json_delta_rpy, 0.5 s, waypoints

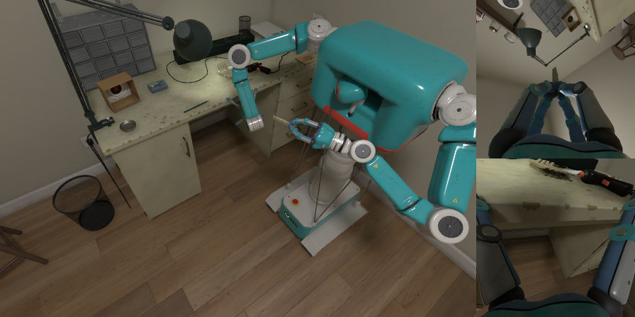R 245 -477 697, -39 -87 -29, -72 49 -50, 126, tips 0 -105 99, 104 0 100, 0 104 100, -104 0 100. L 401 -14 994, 48 -87 7, -4 -10 -99, 4, tips 0 8 123, 5 0 122, 0 -9 123, -5 0 123. Camera 881 372 1540, -37 -52 -77, -82 57 1

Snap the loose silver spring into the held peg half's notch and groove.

{"right": {"position": {"x": -1.9, "y": 4.3, "z": 4.8}, "rotation": {"roll": 5.8, "pitch": 2.3, "yaw": -0.3}, "thumb": {"thumb_x": 0.0, "thumb_y": -1.0, "thumb_z": -2.1}, "index": {"index_x": 1.1, "index_y": 0.0, "index_z": -1.9}, "middle": {"middle_x": 0.0, "middle_y": 0.9, "middle_z": -2.0}, "ring": {"ring_x": -1.7, "ring_y": 0.0, "ring_z": -1.7}}, "left": {"position": {"x": 0.0, "y": -0.3, "z": 0.1}, "grip": 0.00, "thumb": {"thumb_x": -1.0, "thumb_y": -23.1, "thumb_z": -17.0}, "index": {"index_x": -30.0, "index_y": -5.0, "index_z": -26.0}, "middle": {"middle_x": -2.0, "middle_y": 37.0, "middle_z": -35.0}, "ring": {"ring_x": 35.0, "ring_y": -5.0, "ring_z": -34.0}}}
